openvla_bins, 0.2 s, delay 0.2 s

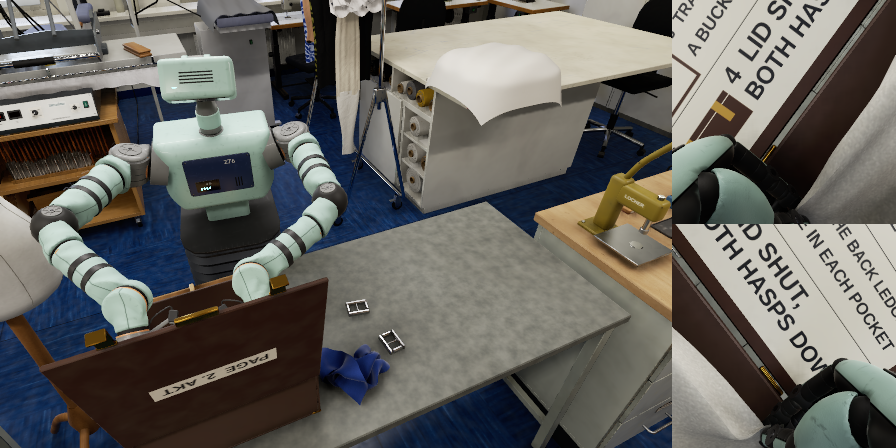R -351 348 823, 1 92 38, 40 34 -85, 0, tips 16 37 103, 19 47 106, 6 39 103. L -125 309 913, 21 88 43, -35 -34 87, 0, tips 12 -30 105, 18 -41 105, 4 -40 105. Base. Camera 935, -2 -80 -61

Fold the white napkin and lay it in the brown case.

128 128 128 128 128 128 0 128 128 128 128 128 128 128 128 128 128 127 128 128 128 128 0 128 128 128 128 128 128 128 128 128 128 128 128
